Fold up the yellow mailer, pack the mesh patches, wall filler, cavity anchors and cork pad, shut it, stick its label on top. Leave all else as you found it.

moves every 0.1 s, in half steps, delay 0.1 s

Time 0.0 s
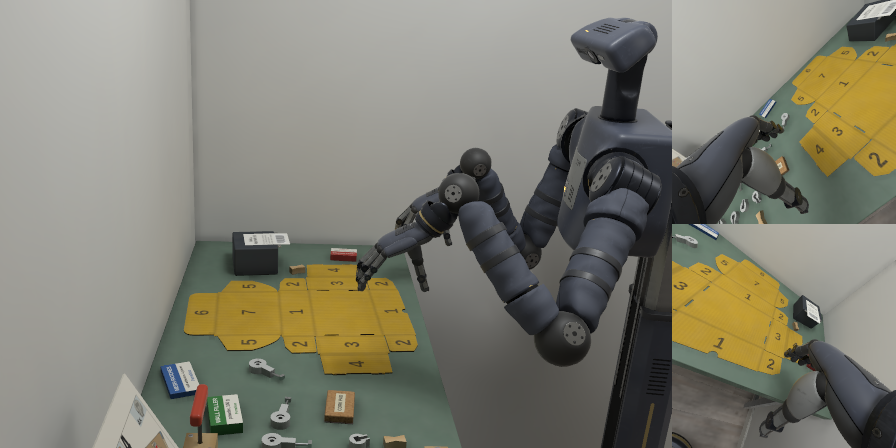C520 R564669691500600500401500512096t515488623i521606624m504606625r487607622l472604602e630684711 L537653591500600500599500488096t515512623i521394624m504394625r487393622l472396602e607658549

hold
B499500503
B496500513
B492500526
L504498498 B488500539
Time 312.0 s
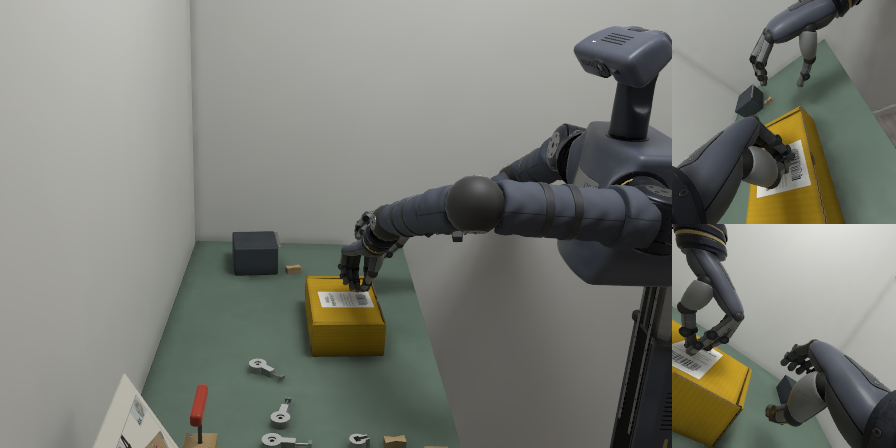C520 R530668674430571493430429494062t515508624i521586625m504585625r487586622l473588609e629646745 L526677637494600503534505406000t512457620i522450626m503449626r488449622l473447609e562597545

L500462493502498501500t499517502i501484502m499484500r499486501l498485501
L501462468503494499500t499524502i500479501m500475502r500481500l500479500
L503470441503490499500t500520501i500482500m501483500r500481499l500486500e520472444
L504476425503488499500t501511501i498487499m502490499l501491499e526472434
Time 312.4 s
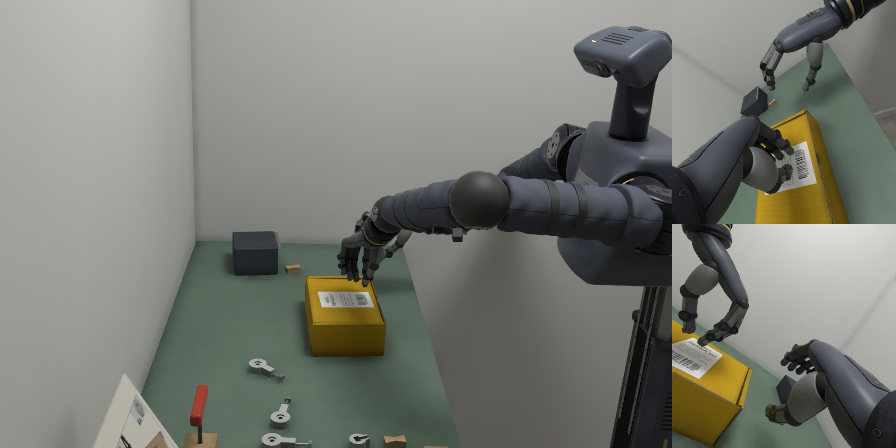C520 R531668674430571493430429494062t515508624i521586625m504585625r487586622l473588609e629646745 L525672636493600504535506406012t511467622i523442627m502439626r487440623l471437610e563593541

L506482421504488498500t502504500l501495499e530478432
L506486421504486498500e534488429
L504484420504486498500t502500501e537488431
L505484423504488498500l500499500e541490433
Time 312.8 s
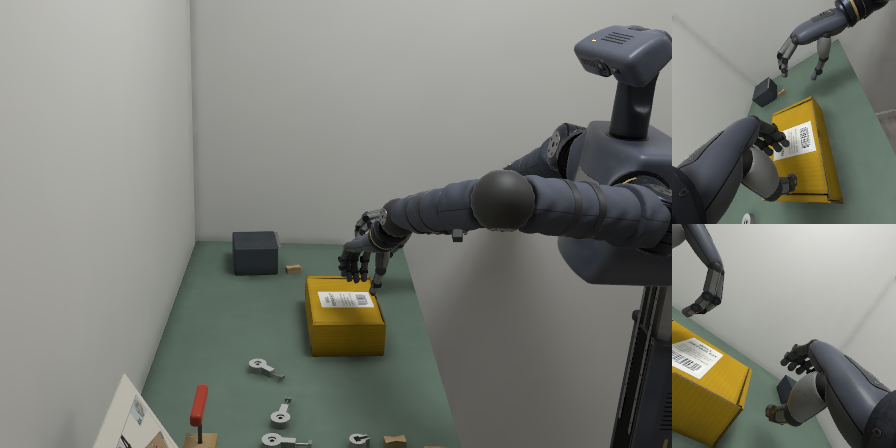C520 R531668674430571493430429494062t515508624i521586625m504585625r487586622l473588609e629646745 L526666618494600506544508411042t512482623i521425626m504425626r487424621l473424609e569589526

L505484426504488498500e541496436
L504490439504490498500t501499500e536500449
L501490456503492499500
L502496478t501500500
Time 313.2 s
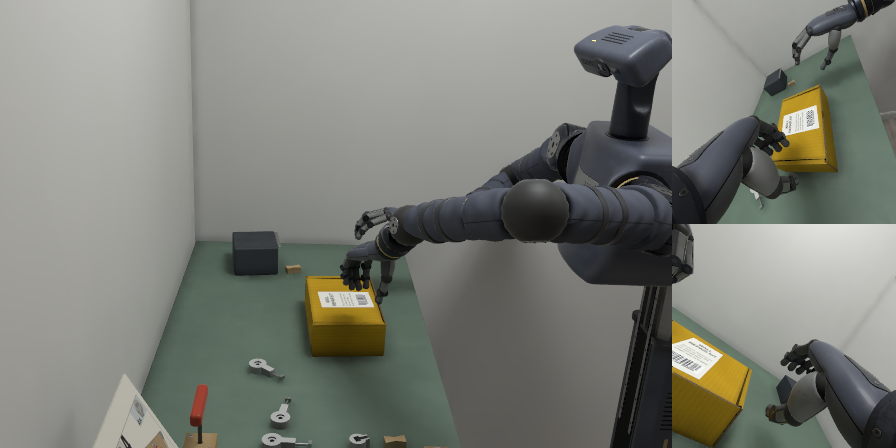C520 R531667674430571493430429494062t515508624i521586625m504585625r487586622l473588609e629646745 L527663602494599509552511415042t513482624i521425626m504425626r487424621l473423609e578588513

Lt501500500
hold
L500500500t501500500
hold
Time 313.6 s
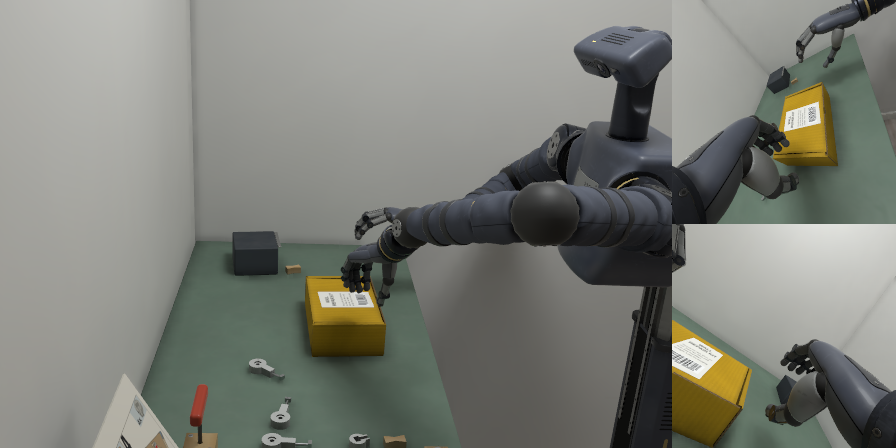C520 R531668674430571493430429494062t515508624i521586625m504585625r487586622l473588609e629646745 L527663600494599509554511416042t514482624i521425626m504425626r487424621l473422609e580588511

hold
hold
hold
hold
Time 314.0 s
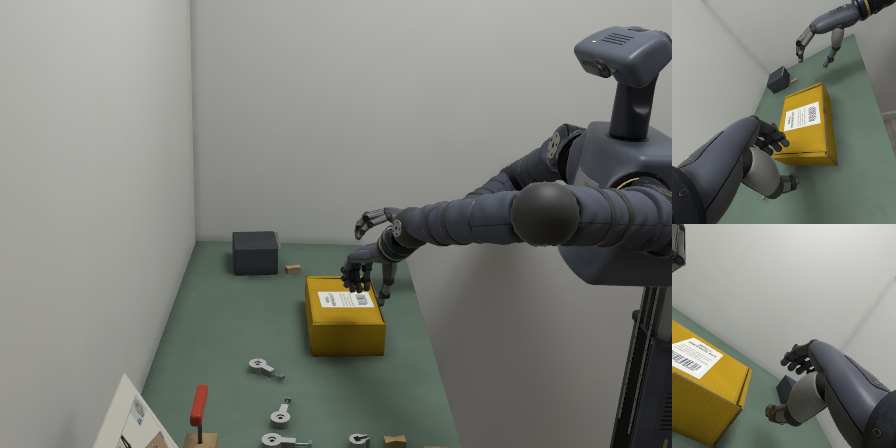C520 R531668674430571493430429494062t515508624i521586625m504585625r487586622l473588609e629646745 L527663599494599509554511416042t515482624i521425626m504425626r487424621l473422609e580588511

hold
hold
hold
hold
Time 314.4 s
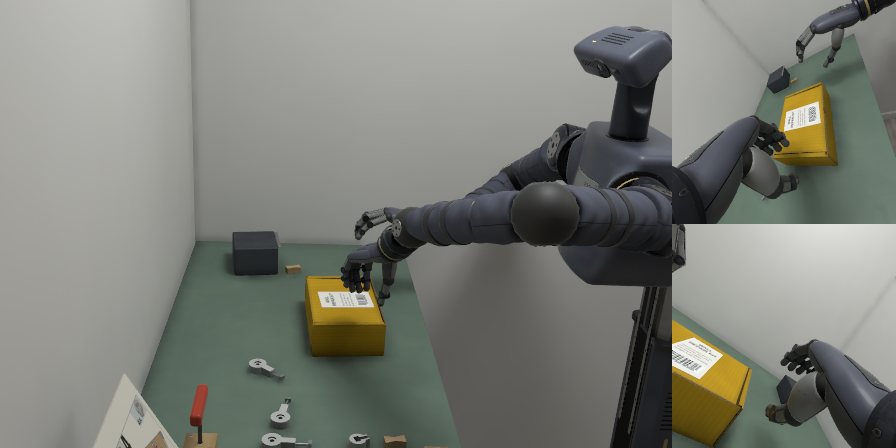C520 R531668674430571493430429494062t515508624i521586625m504585625r487586622l473588609e629646745 L527663599494599509554511416042t515482624i521425626m504425626r487424621l473422609e580588511

hold
